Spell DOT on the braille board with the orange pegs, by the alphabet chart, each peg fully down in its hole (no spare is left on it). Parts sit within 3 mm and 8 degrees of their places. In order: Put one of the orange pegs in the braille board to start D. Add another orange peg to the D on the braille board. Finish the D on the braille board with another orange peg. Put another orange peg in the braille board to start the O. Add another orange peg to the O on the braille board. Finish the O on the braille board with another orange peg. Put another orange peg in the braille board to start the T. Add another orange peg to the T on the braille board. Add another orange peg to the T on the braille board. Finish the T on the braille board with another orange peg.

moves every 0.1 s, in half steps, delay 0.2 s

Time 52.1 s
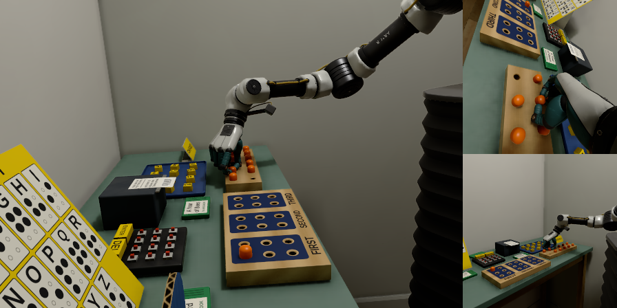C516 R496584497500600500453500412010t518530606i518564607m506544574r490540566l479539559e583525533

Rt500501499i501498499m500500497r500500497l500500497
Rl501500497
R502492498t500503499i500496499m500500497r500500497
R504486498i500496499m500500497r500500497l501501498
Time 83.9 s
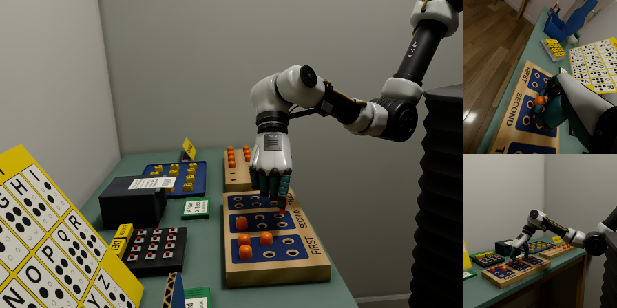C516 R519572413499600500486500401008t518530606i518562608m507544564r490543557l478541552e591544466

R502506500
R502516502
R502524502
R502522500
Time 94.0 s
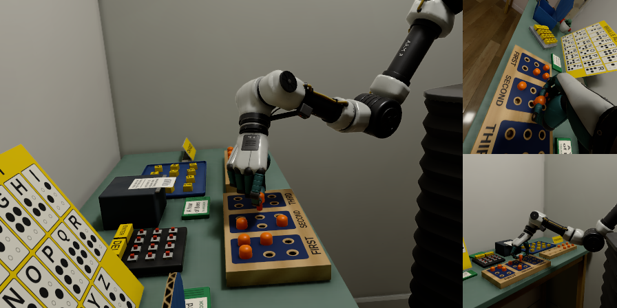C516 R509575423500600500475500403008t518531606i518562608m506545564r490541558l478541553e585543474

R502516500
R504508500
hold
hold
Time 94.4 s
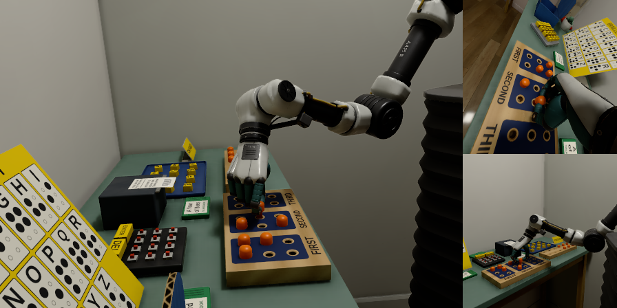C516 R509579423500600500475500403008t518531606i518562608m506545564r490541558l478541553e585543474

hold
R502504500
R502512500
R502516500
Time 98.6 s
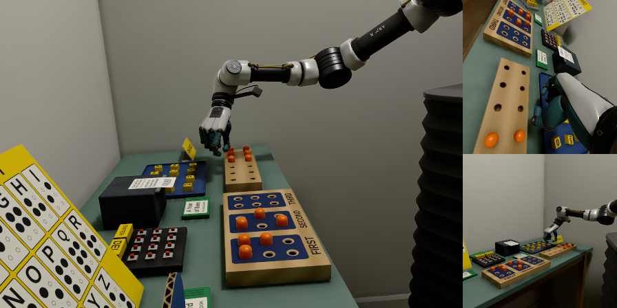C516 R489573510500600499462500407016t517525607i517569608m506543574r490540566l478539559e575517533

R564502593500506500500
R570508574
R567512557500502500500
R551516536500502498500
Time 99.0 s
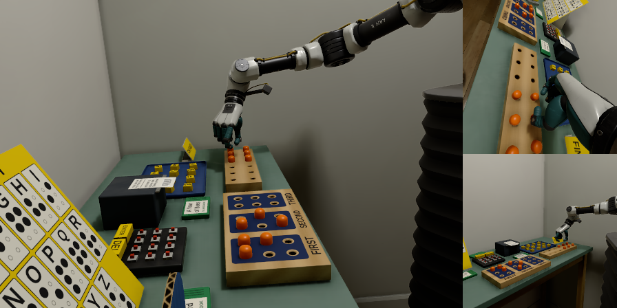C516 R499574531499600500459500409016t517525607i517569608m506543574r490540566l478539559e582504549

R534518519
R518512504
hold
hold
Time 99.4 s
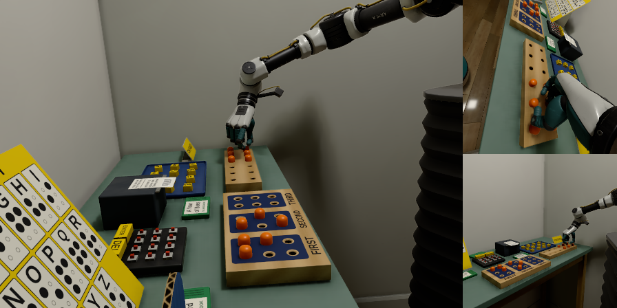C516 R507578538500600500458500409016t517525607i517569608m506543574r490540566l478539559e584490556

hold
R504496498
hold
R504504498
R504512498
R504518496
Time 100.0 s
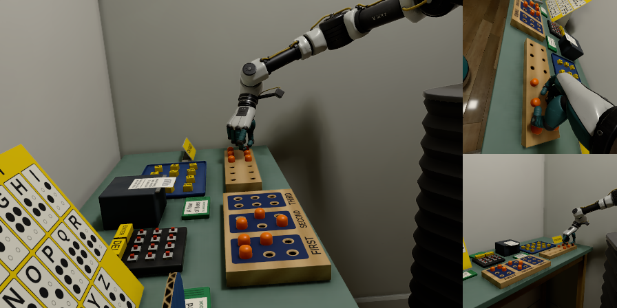C516 R508578538500600500458500409016t517525607i517569608m506543574r490540566l478539559e585490556

R502518496
R502514498
R504510498
hold
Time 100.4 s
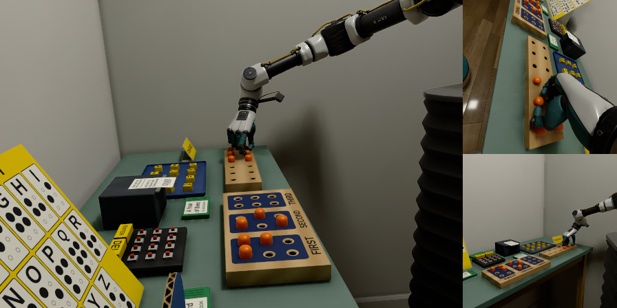C516 R508582538500600500458500409016t517525607i517569608m506543574r490540566l478539559e586496555

hold
R502496498
hold
hold
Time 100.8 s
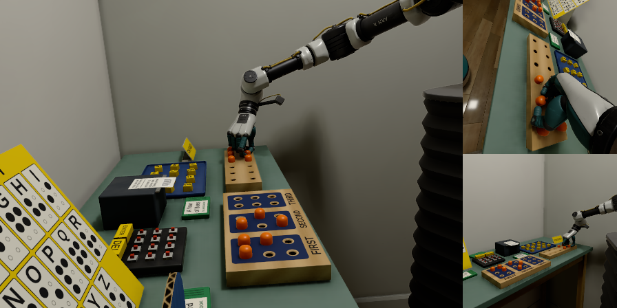C516 R508584538500600500458500409016t517525607i517569608m506543574r490540566l478539559e586499554

hold
hold
R502494498
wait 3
Rt501505500i501494500
hold
Ri501494500
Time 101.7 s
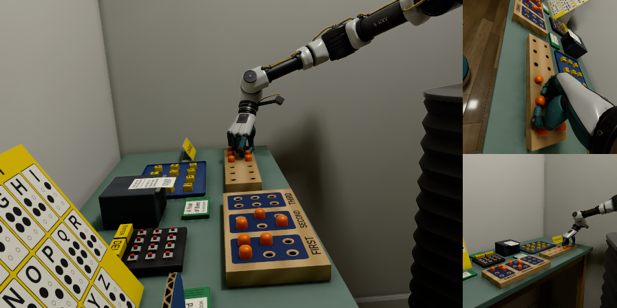C516 R508584538500600500458500409016t517525607i517569608m506543574r490540566l478539559e586499554

hold
Rt499497499i500499499
R504496498t499500499i500497498m500500499r500500499l501500499
R504494498t500502498i500496498m500500497r500500497l501500497
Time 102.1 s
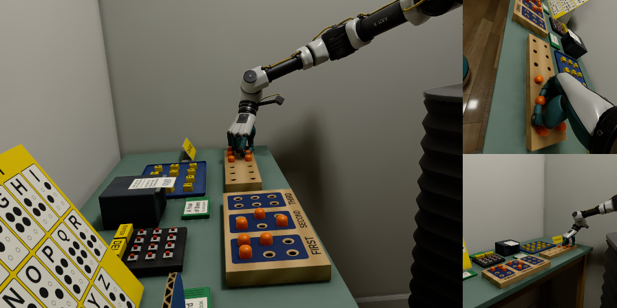C516 R508584538500600500458500409009t518529607i518563609m506543574r490540566l478539559e586499554

R504486498m500500497
R502474498t501503499i501496499m500500497r500500497l500500497
R502458500m500500497r500500497
R498448494i501495498m500500497l500501498
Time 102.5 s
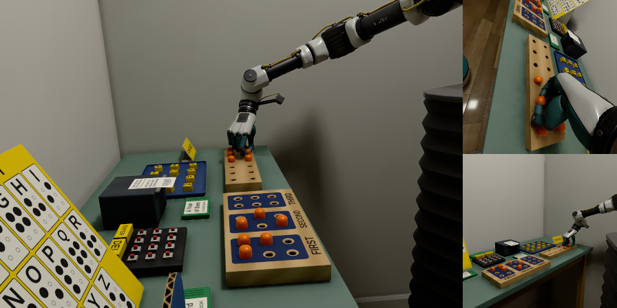C516 R508582538500600500458500409008t518529606i518561607m506543571r490540563l479539556e586498554

R482448481m500500497r500500497l501501498
R465456469
R452470458500498500500t499502499m500501498r500501498l500501498
R448480452
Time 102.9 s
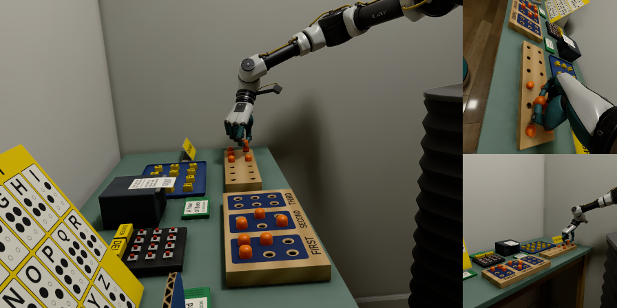C516 R505574536500600500458500409008t518530606i518562608m506543567r490540560l479540554e584488556

R447486438500498500500
R445490418500496500500m500500499r500501499
R453492400500494502500
R468494386500494502500
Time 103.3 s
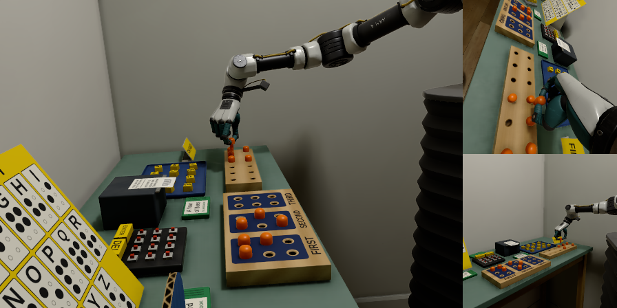C516 R494570526500600500459500409008t518530606i518562608m506544565r490541558l478541552e581504548

R490494386502494502500
R510494383502494502500
R523494388500494502500
R531496389500494500500
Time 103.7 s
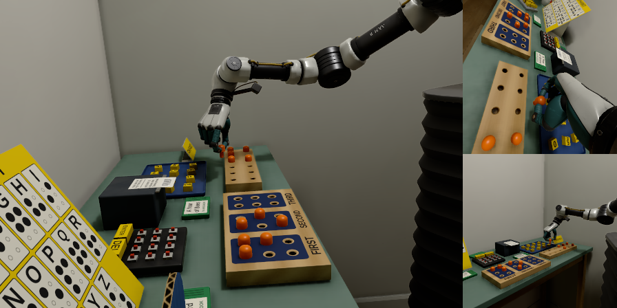C516 R489570503500600500463500407008t518530606i518562608m506544565r490541558l478541552e574517533

R535498391500492500500
R537498389500492500500
R539498388498492500500
R537496387498494500500
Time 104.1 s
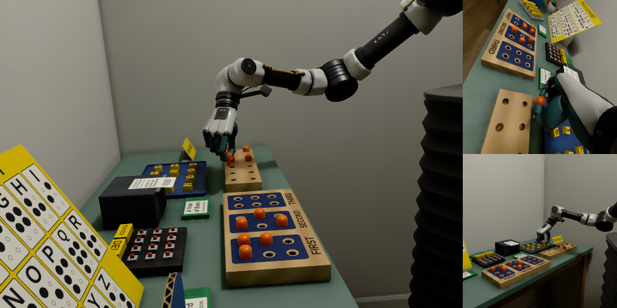C516 R494570481500600500468500405008t518530606i518562608m506544565r490541558l478541552e576526525

R537496389500494500500
R537496389500494500500
R537500394500494500500
R534502407500496500500
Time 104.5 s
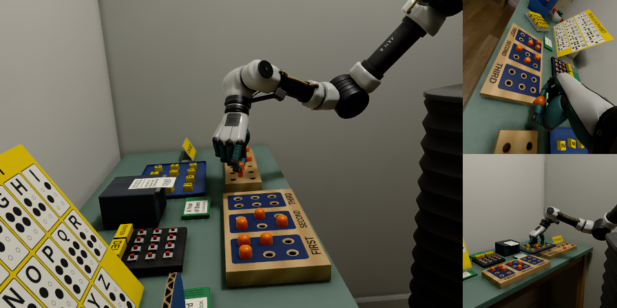C516 R502570458500600500472500404008t518530606i518562608m506544565r490541558l478541552e579536511

R530506427500496500500
R522508454
R514508477
R507502491
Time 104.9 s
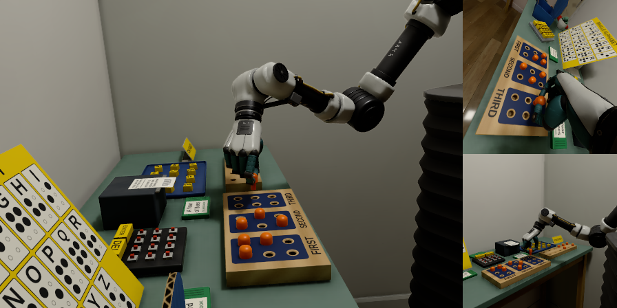C516 R508571441500600500475500403008t518530606i518562608m506544565r490541558l478541552e582542494

hold
hold
R502508498
R502518498
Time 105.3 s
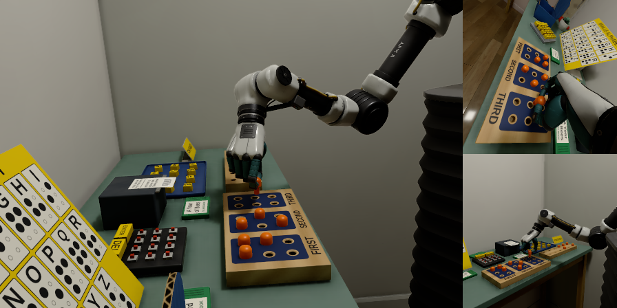C516 R509572439500600500475500403008t518530606i518562608m506544565r490541558l478541552e584543491

R502524500
R502522500
R504520500
R504516500
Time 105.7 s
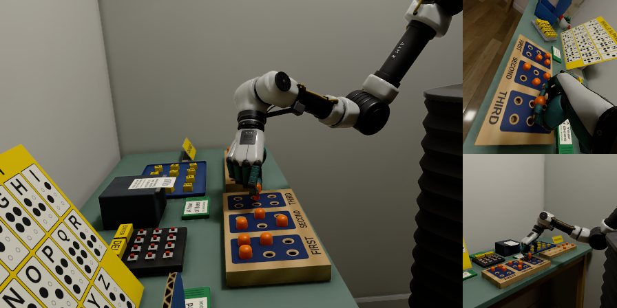C516 R509576439500600500475500403008t518530606i518562608m506544565r490541558l478541552e584544490

R502508500
hold
hold
hold
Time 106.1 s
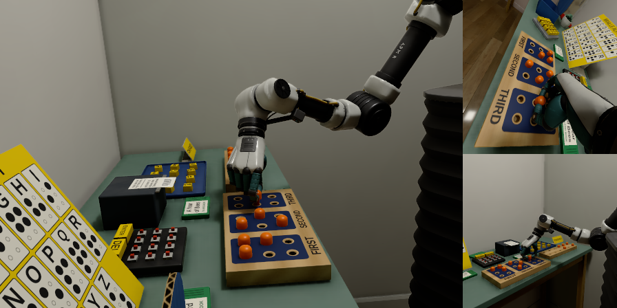C516 R509580439500600500475500403008t518530606i518562608m506544565r490541558l478541552e585544490

R504506500
R504514500
R504516500
R502512500
R502506500
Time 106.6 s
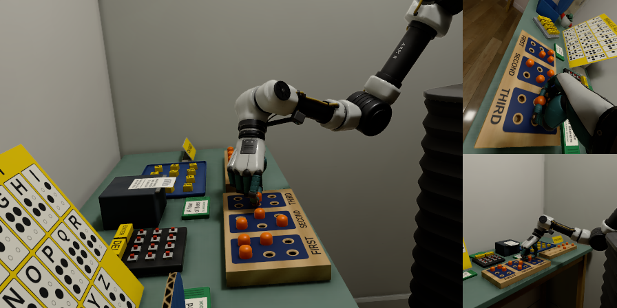C516 R509581439500600500475500403008t518530606i518562608m506544565r490541558l478541552e586545490

hold
hold
Rt500501500i501497499
R502494500t501500500i500499500
Rt500498500i500502500
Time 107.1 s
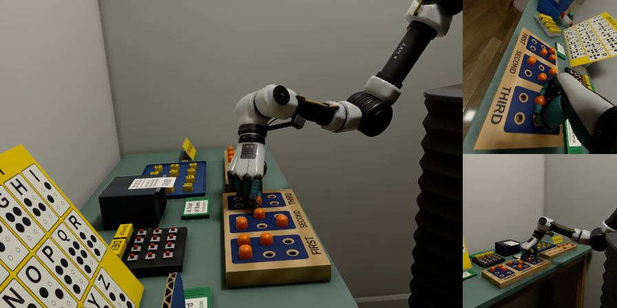C516 R509583439500600500475500403008t517530606i518562608m506544565r490541558l478541552e586545490

R502492500t499495501i499504499
R502488500t499494500i499506499m500500502r500500502l500500502
R504480498t499497500m500499505l500500503
R504466498t500500499m500499507r500499506l500500503
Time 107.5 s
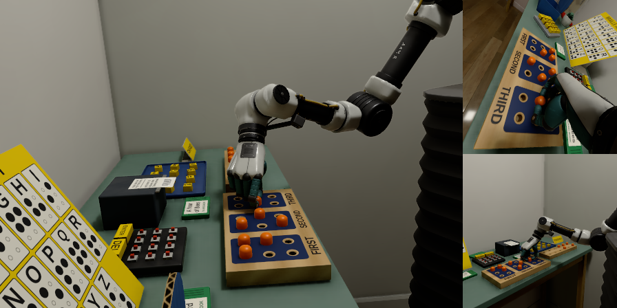C516 R509583439500600500475500403013t517526607i518565608m506544565r490541558l478541552e586545490

R502456504m500500506l501498504
R494456525m500500504r500499505
R488466549500498500500r500500502l500499503
R483476580500496500500m500500501r500500502
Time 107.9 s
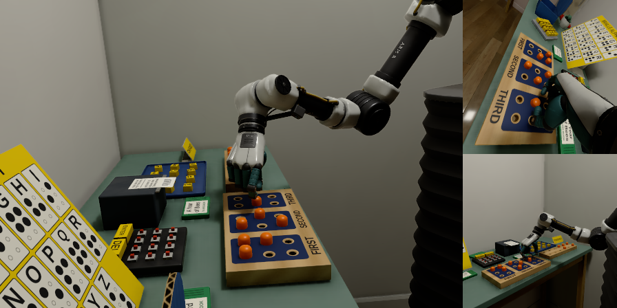C516 R509576440500600500475500403016t517525606i517569608m506543572r490540564l479540557e585544491

R481486602500496500500
R478492614500494500500
R478496616500494500500
R478496616500492500500
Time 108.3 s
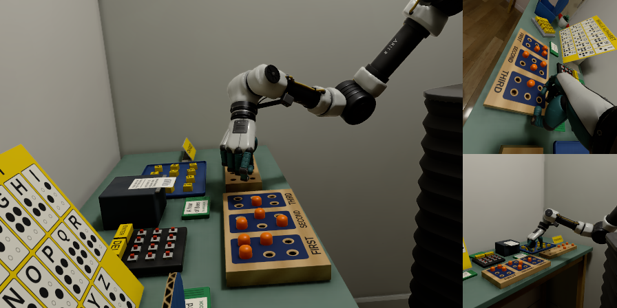C516 R505572457500600500478500403016t517525606i517569608m506543574r490540566l478540559e581539505

R480498614500492500500
R482496614500492500500
R484496616500494500500
R492496617500494500500
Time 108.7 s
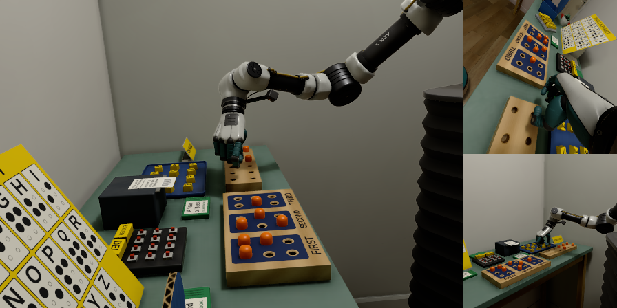C516 R500573480500600500483500401016t517525606i517569608m506543574r490540566l478540559e578529523

R502498616500494500500
R520500615500492500500
R533502610500492500500
R546508594502494500500
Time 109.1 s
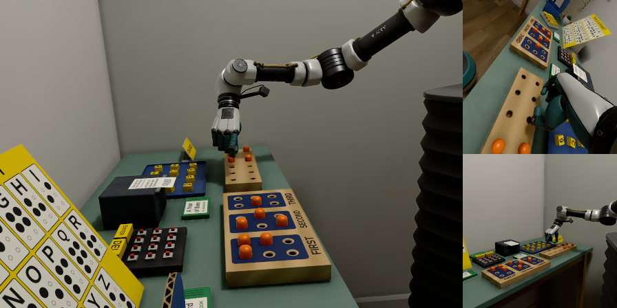C516 R498573504500600499487499401016t517525606i517569608m506543574r490540566l478540559e577518535

R548514572502496500500
R540518545500496500500
R524518522
R510512505500498500500
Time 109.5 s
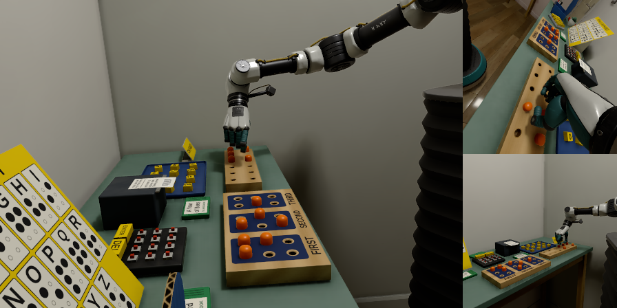C516 R506575522500600500492500400016t517525606i517569608m506543574r490540566l478540559e582507547

R504504500
hold
hold
R504506498
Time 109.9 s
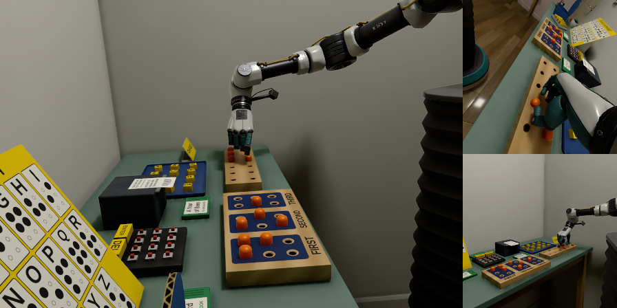C516 R508578524499600500493500400016t517525606i517569608m506543574r490540566l478540559e583506548

R504514498
R502520498
R502518500
R502514498
R502508498
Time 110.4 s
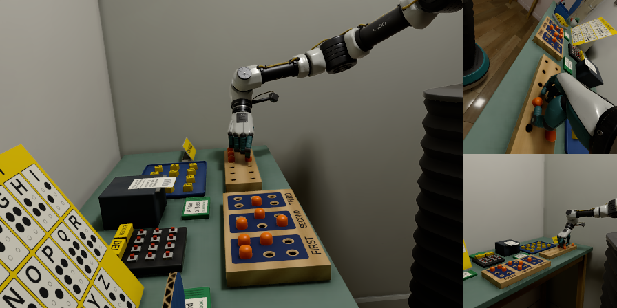C516 R508581524500600500493500400016t517525606i517569608m506543574r490540566l478540559e583509547

hold
R504498498
hold
hold
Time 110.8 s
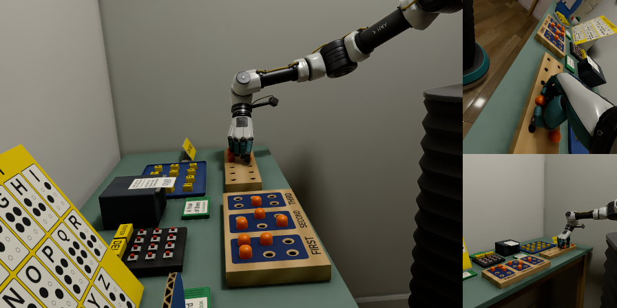C516 R508584524500600500493500400016t517525606i517569608m506543574r490540566l478540559e582511545

hold
Rt501505500i501495500
hold
Rt500504500i500495500
Ri500496500
Ri500499500
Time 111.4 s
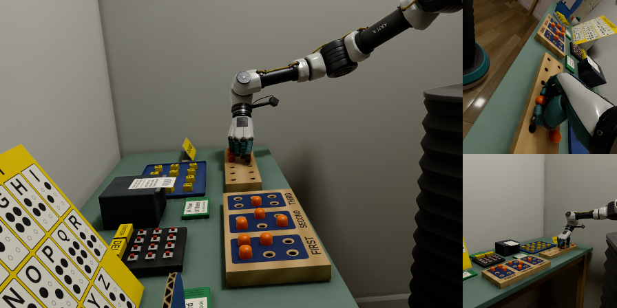C516 R508584524500600500493500400011t518529606i518565608m506543574r490540566l478540559e583511545

Rt500499499i500498499r500500499
Rt500501498i500497498m500500497r500500497l501500498
hold
R502494498t501503499i501496499m500500497r500500497l501500497
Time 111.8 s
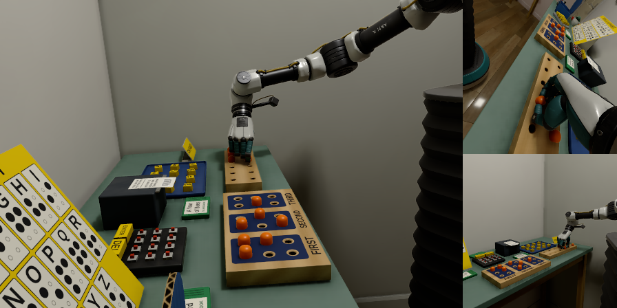C516 R508584524500600500493500400009t517529606i518563608m506543574r490540566l478540559e583511545

R502486498m500500497r500500497
R502472498m500500497r500500497l500500498
R502456500m500500497r500500497l500500498
R497448492m500500497l500500498
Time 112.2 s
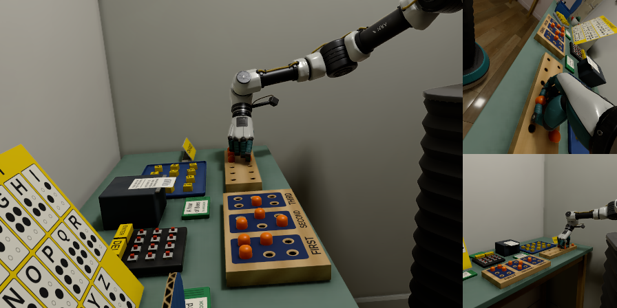C516 R508583524500600500493500400008t518530606i518562607m506543570r490540562l479540556e583511546

R486448479
R472458456500502500500i500496498m500501498r499501499l500501498
R460466431500504500500
R460480409500504500500
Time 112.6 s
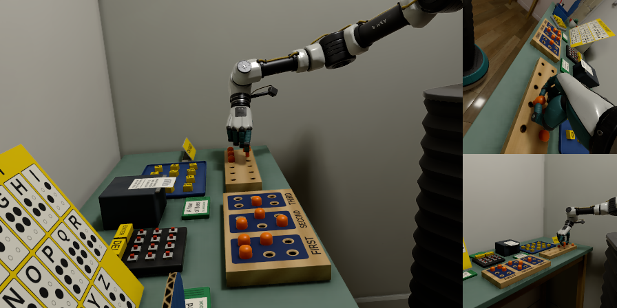C516 R507574523499600500493500400007t518531606i518562608m506543566r491540559l479540554e582505548

R469488396500506500500t499502499r500501499
R485494391500506500500
R501494392500506500500
R515496392500506500500
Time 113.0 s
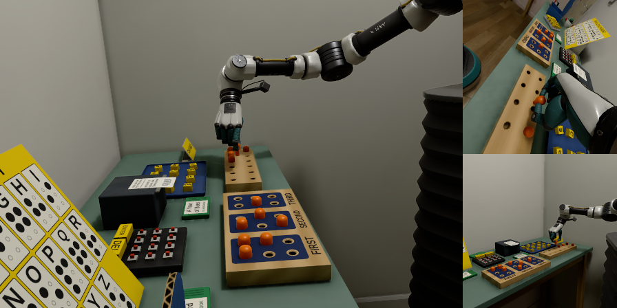C516 R499570507500600500490500401008t518531606i518562608m506544565r490541558l478541552e577514538

R527496393500506502500
R535496393500508502500
R537496396500508500500
R539498396500506500500
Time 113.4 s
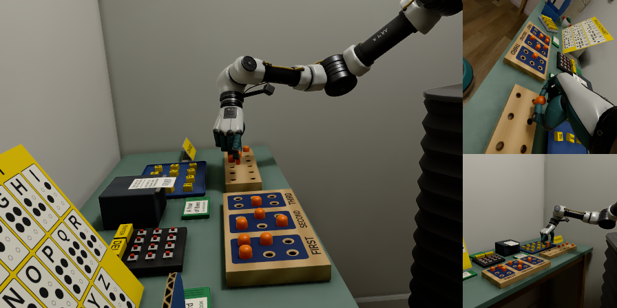C516 R501570485500600500486500401008t518531606i518562608m506544565r490541558l478541552e578524530

R539498396500506500500
R542498398500506500500
R544498398500506500500
R540500404500506500500
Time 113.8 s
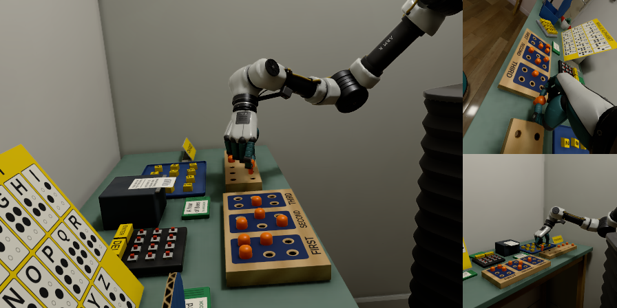C516 R508570464500600500481500402008t518531606i518562608m506544565r490541558l478541552e582535518

R537502417
R529506437500504500500
R521508460
R512508481
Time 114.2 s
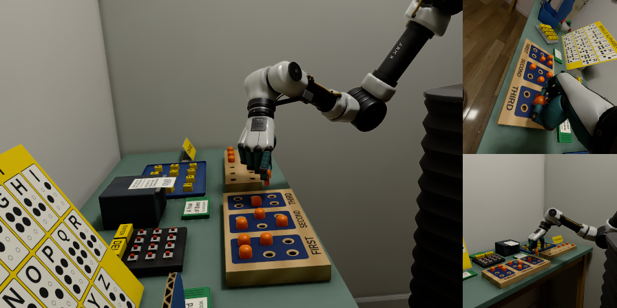C516 R516570445500600500477500403008t518531606i518562608m506544565r490541558l478541552e588545500

R505504494
hold
hold
hold
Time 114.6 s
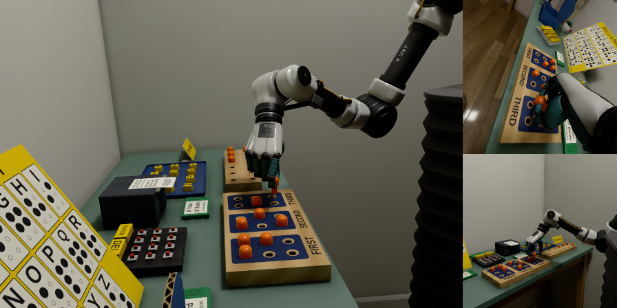C516 R519572440500600500476500403008t518531606i518562608m506544565r490541558l478541552e591547494

R502506500
R500516500
R502524500
R502522500
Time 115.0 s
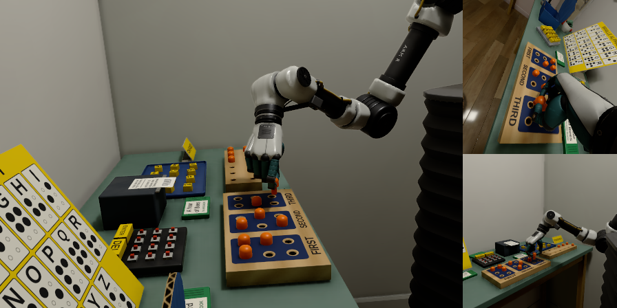C516 R518574440500600500476500403008t518531606i518562608m506544565r490541558l478541552e591547494

R502520500
R502514500
R502508500
R502502500
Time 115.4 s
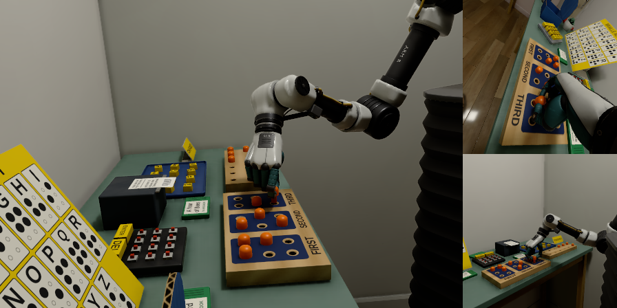C516 R518578440500600500476500403008t518531606i518562608m506544565r490541558l478541552e592548494

hold
hold
hold
R502504498
R502512498
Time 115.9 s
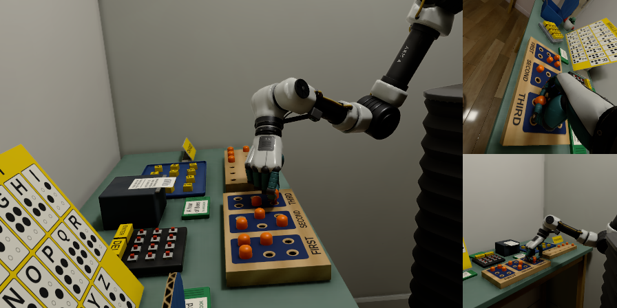C516 R518580440500600500476500403008t518531606i518562608m506544565r490541558l478541552e593548494

R504516498
R504514500
hold
hold
